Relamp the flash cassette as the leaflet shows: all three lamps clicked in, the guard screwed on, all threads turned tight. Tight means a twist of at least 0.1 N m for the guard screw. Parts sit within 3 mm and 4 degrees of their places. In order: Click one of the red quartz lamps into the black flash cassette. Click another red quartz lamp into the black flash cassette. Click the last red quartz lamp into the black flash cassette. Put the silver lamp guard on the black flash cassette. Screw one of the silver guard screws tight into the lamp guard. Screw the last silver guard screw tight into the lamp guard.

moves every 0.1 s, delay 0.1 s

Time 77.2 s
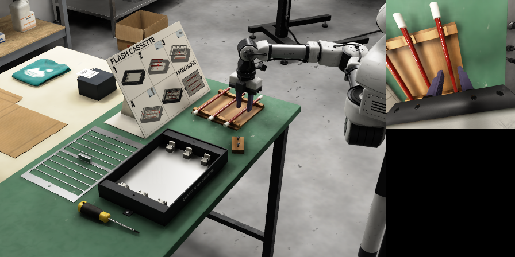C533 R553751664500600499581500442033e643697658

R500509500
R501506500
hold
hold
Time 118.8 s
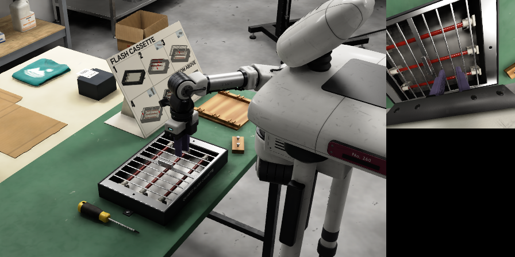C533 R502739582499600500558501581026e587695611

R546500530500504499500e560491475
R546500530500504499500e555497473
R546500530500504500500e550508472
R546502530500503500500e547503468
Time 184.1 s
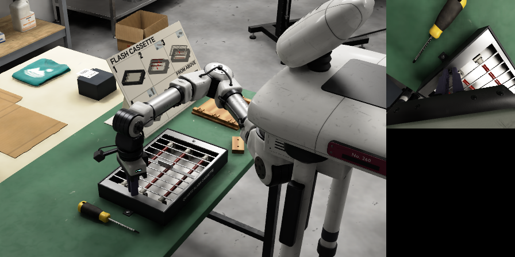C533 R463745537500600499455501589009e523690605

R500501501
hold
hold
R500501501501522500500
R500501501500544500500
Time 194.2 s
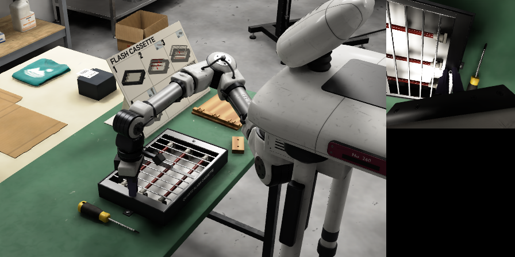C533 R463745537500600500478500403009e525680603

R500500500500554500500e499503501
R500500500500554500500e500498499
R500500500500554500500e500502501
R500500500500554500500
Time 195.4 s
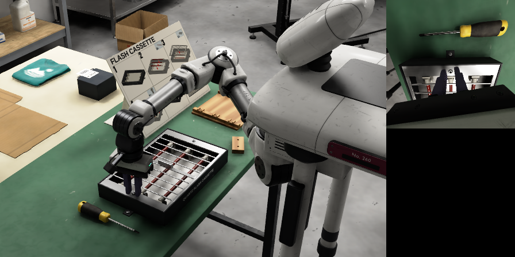C533 R463745537500600500406500534019e526675601

R500500500500478500500
R500500500500457500500
R500500500500447500500
R500499500500446500500
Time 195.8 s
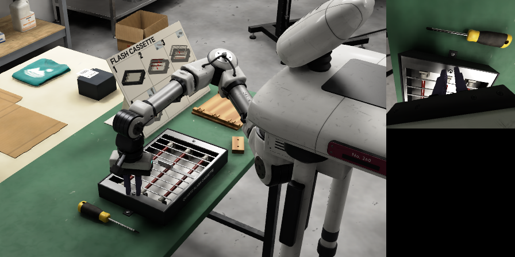C533 R463745537500600500400500492018e525680603

R500500500500446500500e496520505
R499500500500446500500
R500500500500446500500
R500500499500446500500
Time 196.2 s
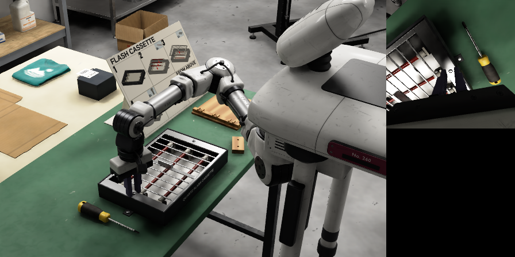C533 R463745537500600499429499429018e524686605

R500500499500446500500
R500500500500446500500
R500500501501446500500
R500500500500446500500
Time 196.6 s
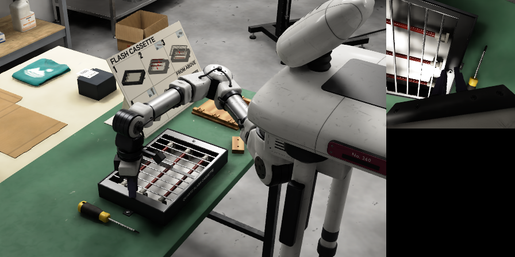C533 R463745537500600499513499401018e522693605

R500500500500446500500e497515501
R500501500500446500500
R500500500500446500500
R500500500500446500500
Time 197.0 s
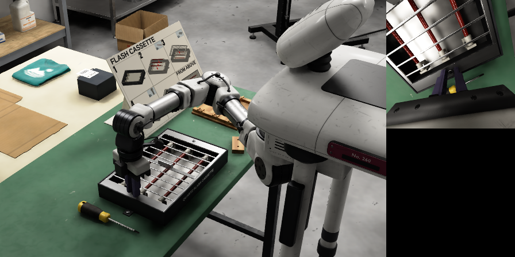C533 R463745537500600500581500441018e521699606

R500500500500446500500e501495500
R500500500500446500500
R500500500501446500500
R500501500500446500500
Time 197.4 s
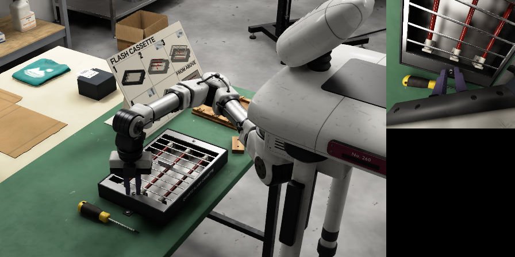C533 R463745537500600500598500518018e521699606

R500500500500446500500e502494500
R500500500500446500500
R500499500501446500500e500499500
R500500500500446500500
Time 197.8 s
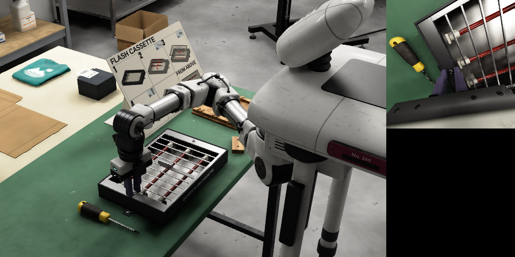C533 R463745537500600500554500584018e521699606

R500500500500445500500e501496500
R500500500500445500500e501492499
R500500500501446500500
R500501500501450500500
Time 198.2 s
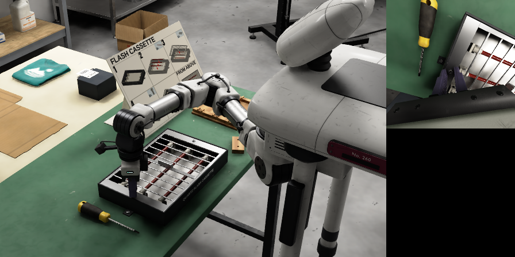C533 R463745537499600500475500597018e521699606

R500500500500469500500
R500500500500489500500
hold
hold
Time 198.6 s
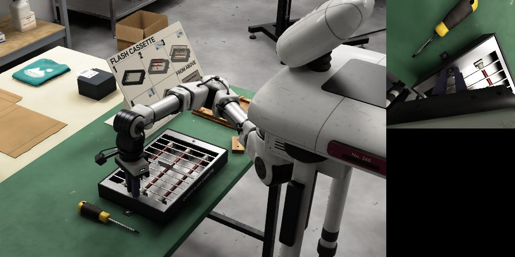C533 R463745537499600500441500581018e521700606

hold
R500500500500500500482
hold
hold
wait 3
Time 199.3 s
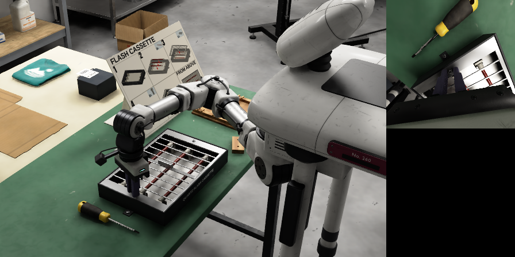C533 R463745537499600500441500581010e521700606

R500500500500504500500
R500500500500523500500
R500500500500543500500
R500500500500552500500
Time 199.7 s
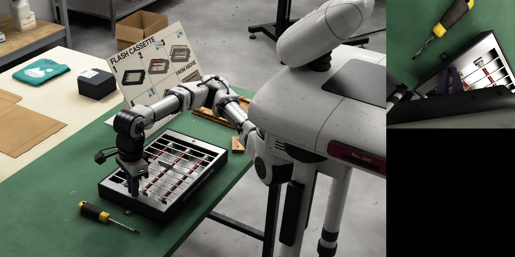C533 R463745537499600500462500592009e521698606

R500500500500553500500
R500500500500554500500
R500501500500554500500
R500501500500554501500
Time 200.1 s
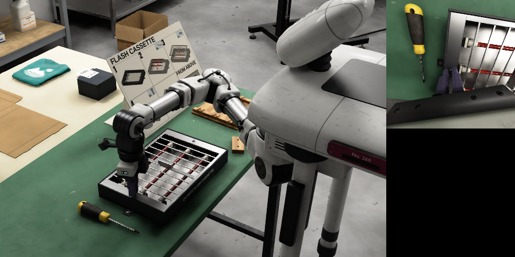C533 R463745537500600500540500592009e522692605

R500501500500554501500
R500501500499554500500
R500501500499554500500
R500501500500554500500
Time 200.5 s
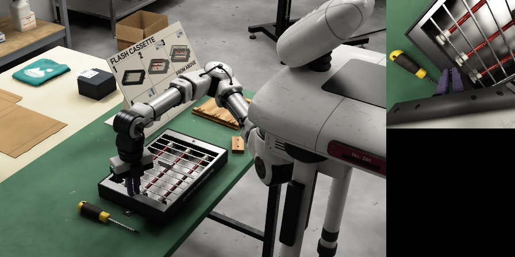C533 R463745537500600500594500534009e524686605

R500501500500554500500
R500500500500554500500
R500500500500554500500e503487497
R500500500500554500500e500500500
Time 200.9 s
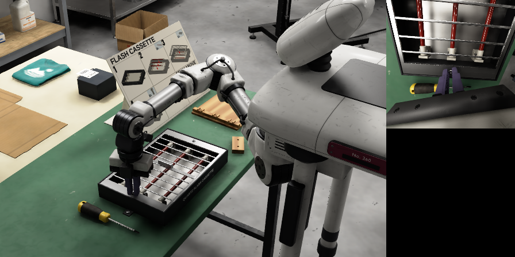C533 R463745537500600500593500464009e525681603

R500500500500554500500e500502501
R500500500500554500500e501498500
R500500500500554500500e500502501
R500500500500554500500
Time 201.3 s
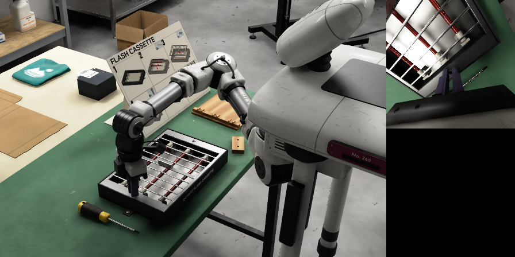C533 R463745537500600500529500404009e525680603

R500500500500554500500e500500500
R500500500500555500500e499504501
R500500500500555500500
R500500500500554501500e500501500
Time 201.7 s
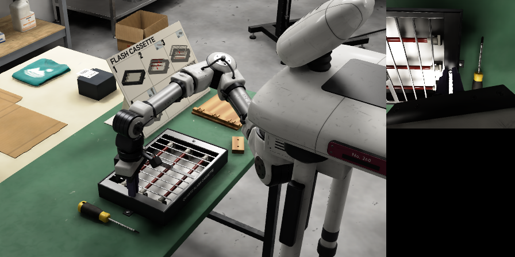C533 R463745537500600499450499414009e525679603

R500500500500554500500e500503501
R500500500500554500500e499499499
R500500500500554500500e499503501
R500500500500554500500
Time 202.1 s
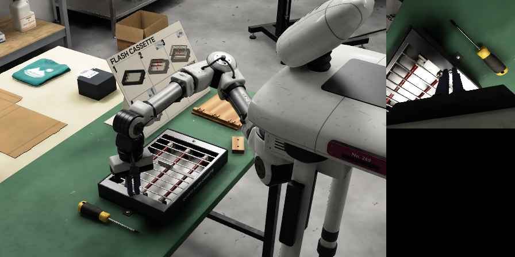C533 R463745537499600500403499477009e525680603

R500500500499550500510e502491497
R500500500500532500509
hold
hold
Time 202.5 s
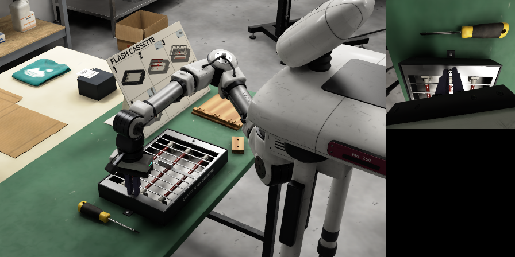C533 R463745537500600500406500533009e526677602

R500500500500496500500
R500500500500477500500
R500500500500457500500
R500500500500448500500
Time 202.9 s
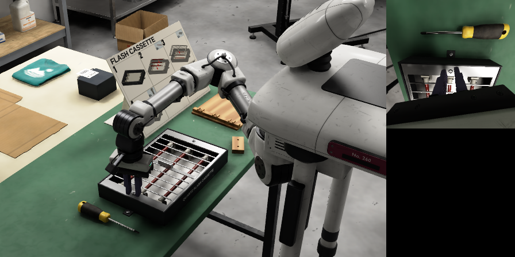C533 R463745537500600500402500521018e525678603

R500500500500446500500
R499500500500446500500e496519504
R500500500500446500500
R500500500500446500500
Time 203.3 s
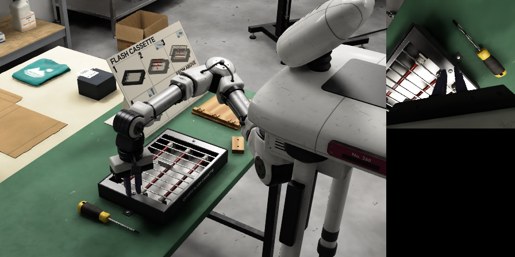C533 R463745537500600499423499437018e524688605

R500500500501446500500
R500500500501446500500
R500500500500446500500
R500500500500446500500e497517502
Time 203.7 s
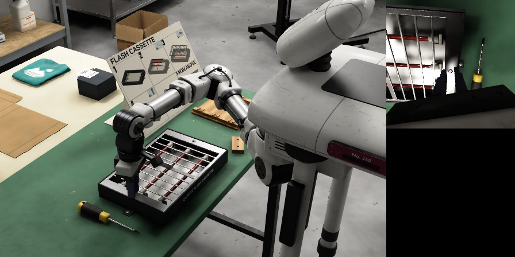C533 R463745537500600500493500400018e522693605

R500500500500446500500
R500500500500446500500
R500500500500446500500
R500500500501446500500
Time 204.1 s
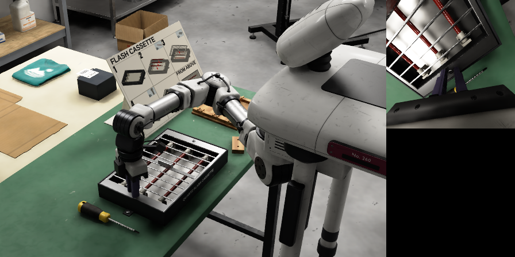C533 R463745537500600499567500426018e521699606

R500500500501446500500e501494500
R500500500500446500500
R500500500500446499500
R500501500500446499500
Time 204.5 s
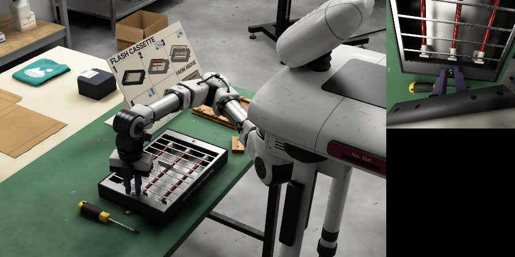C533 R463745537500600500600500498018e521700606

R500500500500446500500e502493500
R500500500500445500500
R500499500500446500500
R500500500500446500500
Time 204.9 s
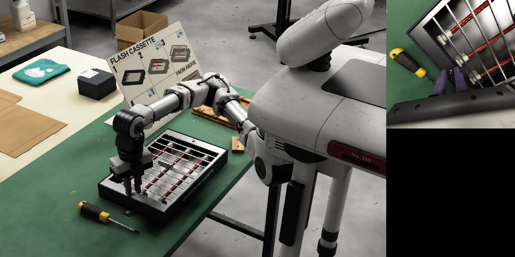C533 R463745537500600500570500572018e521700606

R500500500501446500500e501494500
R500500500501446500500e502489500
R500500500500446500500
R500501500500446500500
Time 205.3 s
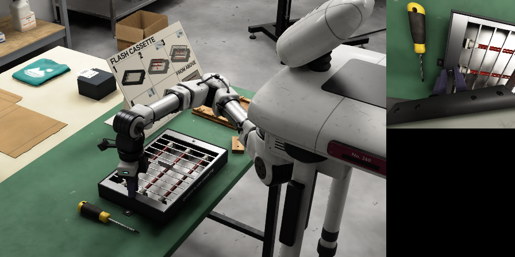C533 R463745537499600500496500600018e521699606

R500500500500449500500
R500500500500468500500
R500500500
hold
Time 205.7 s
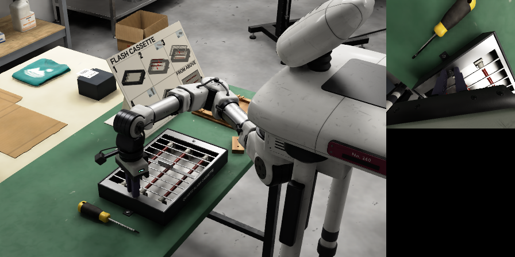C533 R463745537499600499441500581018e521702606

R500500500501500500500
hold
R500500500500500500500
R500499500500500500482
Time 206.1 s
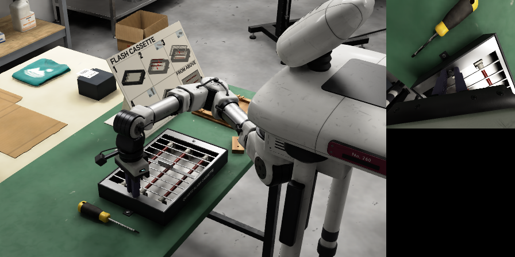C533 R463745537499600500441499581018e520702606

hold
hold
hold
hold
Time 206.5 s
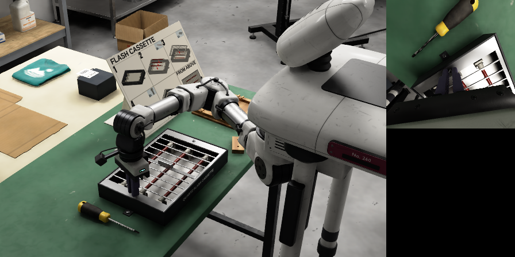C533 R463745537499600500441499581009e520702606

hold
R499500500500504500500
R499500500500523500500
R500500500499543500500
R500500500499552501500
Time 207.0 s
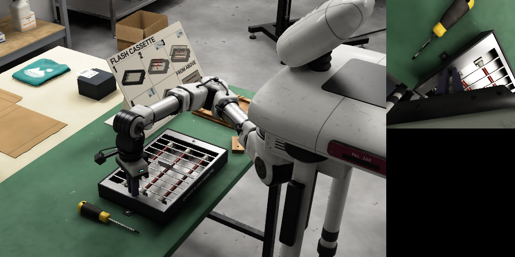C533 R463745537500600500461500592009e521700606

R500500500500554500500
R499500500500554500500
R499500500500554500500
R500500500500555501500
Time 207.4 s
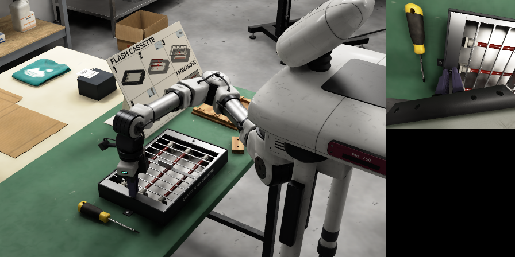C533 R463745537500600500539500592009e522694605

R500500500500555501500
R500500500500554500500
R500500500499554500500
R500500500500554500500
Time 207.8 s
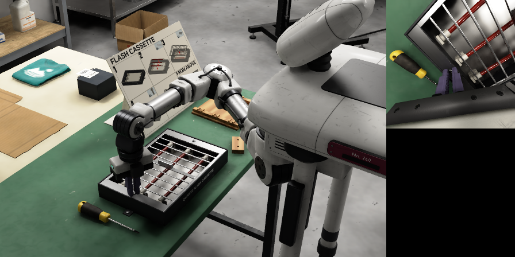C533 R463745537500600500594500534009e523688605

R500500500500554500500
R500500500500554500500
R500500500500554501500
R500500500500554501500
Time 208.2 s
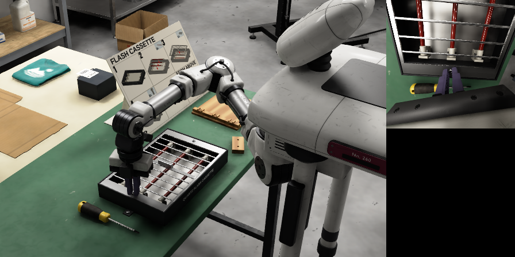C533 R463745537500600500589500455009e525681603

R500500500500554500500e501499500
R500500500500554500500e499503501
R500500500500554500500e500498499
R500500500500554500500e500502501
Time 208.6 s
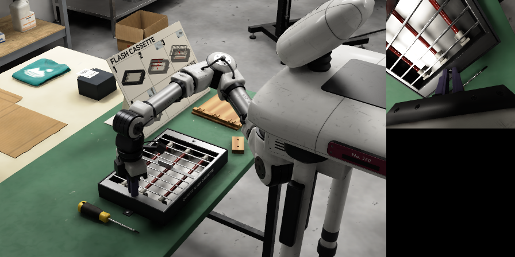C533 R463745537500600500529500404009e525679603

R500500500500554500500
R500500500500554500500e499505502
R500500500500554500500
R500500500499554500500e501499500
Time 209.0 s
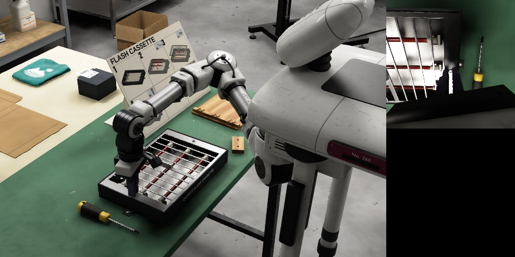C533 R463745537500600500450500413009e525680603

R500500500500554501500e500505502
R500500500500554500500
R500500500499554500500
R500500500500554500500e502488496
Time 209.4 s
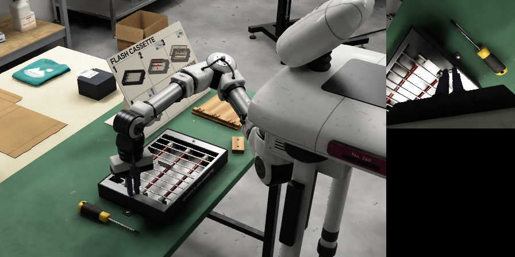C533 R463745537500600500403499477009e526678603

R500500500500550500510e499502500
R500500500500532500509
hold
hold
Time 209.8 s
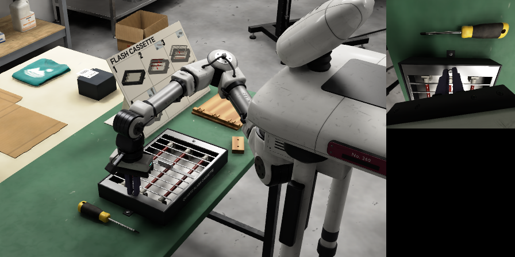C533 R463745537499600500406499534009e526678602

hold
hold
R500500500500496500500
R500500500500478500500e498511503
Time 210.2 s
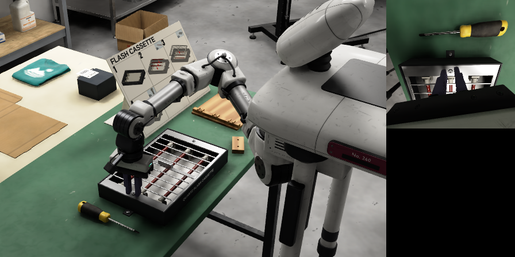C533 R463745537499600500406499534018e526678602

R500500500500458500500
R500500500500448500500
R500500500500446500500
R500500500500445500500
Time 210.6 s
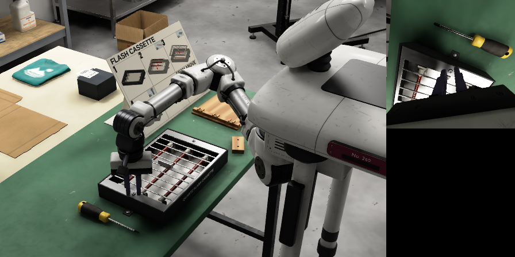C533 R463745537499600500404499473018e525685604

R500500500501446500500
R500500500501446500500e495517502
R500500499500446500500
R500501500500446500500
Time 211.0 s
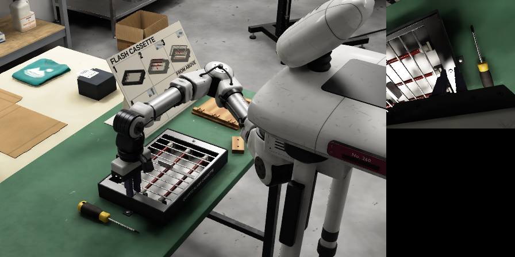C533 R463745537499600500445500416018e523690605

R500500500500446500500
R500500500500446500500
R500500500500446500500
R500500500501446500500
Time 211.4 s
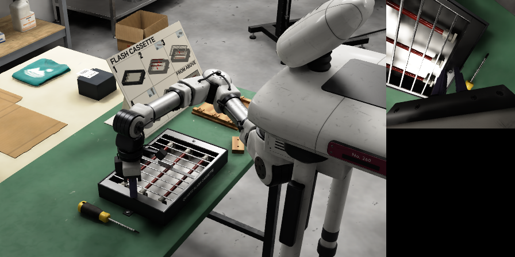C533 R463745537500600499533499406018e522697606

R500500500501446500500
R500500500500446500500e499504500
R500501500500446500500e501497500
R500500500500446500500
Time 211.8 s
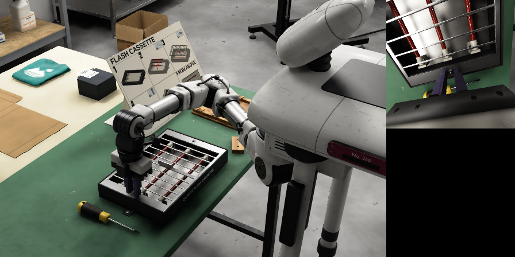C533 R463745537500600500591500459018e521698606

R500500500500446500500
R500500500500446500500e501497500
R500500500501446500500e501490499
R500500500501446500500
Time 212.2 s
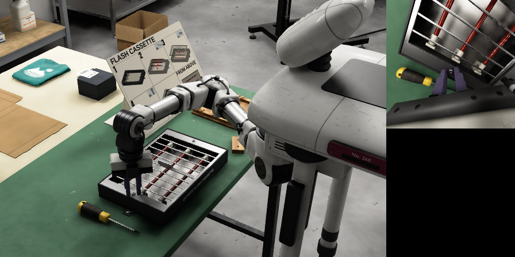C533 R463745537499600500592501538018e521698606

R500500500500446499500
R500500500500446499500e498506500
R500500500500445500500e502492500
R500500500500445500500
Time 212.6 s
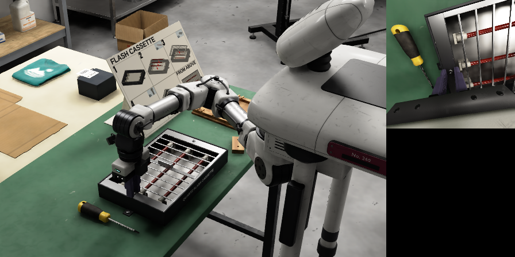C533 R463745537500600500536500593018e521699606

R500500500501446500500
R500500500500446500500
R500500500500450500500
R500500500500469500500
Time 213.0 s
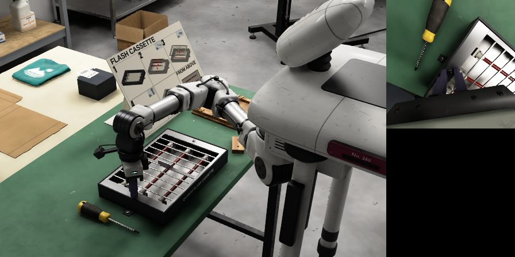C533 R463745537500600500457500590018e521702606

R500500500500489500500
hold
hold
hold
R500501500500500500482
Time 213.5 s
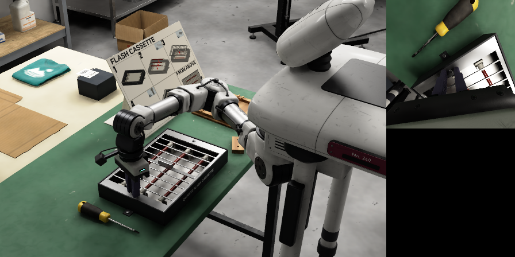C533 R463745537500600500441500581018e520702606

hold
hold
hold
hold
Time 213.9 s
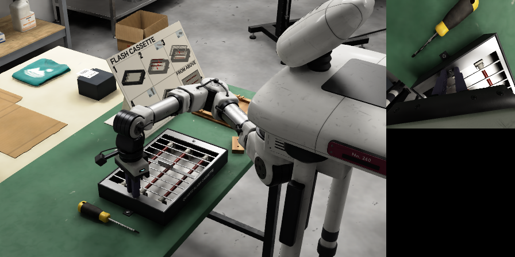C533 R463745537500600500441500581010e520703606

hold
R499500500500503500500
R499500500500520500500
R500500500500539500500
